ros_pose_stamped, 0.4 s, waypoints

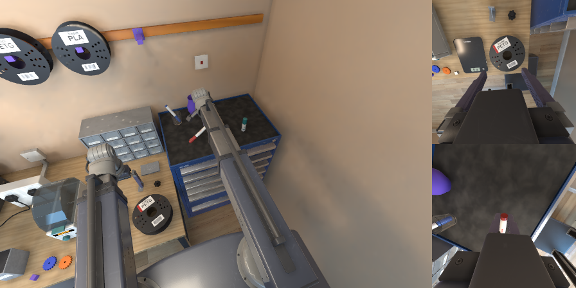R 709 -207 1073, 20 -14 -97, -94 -32 -14, 16. L 467 207 1067, 0 0 -100, 0 -100 0, 80. Camera 33 -25 1761, 60 -21 -77, -33 -94 0
right_pose: {position: {x: 0.7090, y: -0.2068, z: 1.0735}, orientation: {x: -0.802, y: 0.584, z: -0.121, w: 0.002}}
right_gripper: {position: 0.0156}
left_pose: {position: {x: 0.4667, y: 0.2066, z: 1.0666}, orientation: {x: -1.000, y: 0.000, z: 0.001, w: 0.000}}
left_gripper: {position: 0.0800}

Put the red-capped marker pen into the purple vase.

right_pose: {position: {x: 0.7701, y: -0.1904, z: 1.1142}, orientation: {x: -0.818, y: 0.480, z: -0.306, w: -0.082}}
right_gripper: {position: 0.0000}
left_pose: {position: {x: 0.4666, y: 0.2066, z: 1.0667}, orientation: {x: -1.000, y: 0.000, z: 0.000, w: 0.000}}
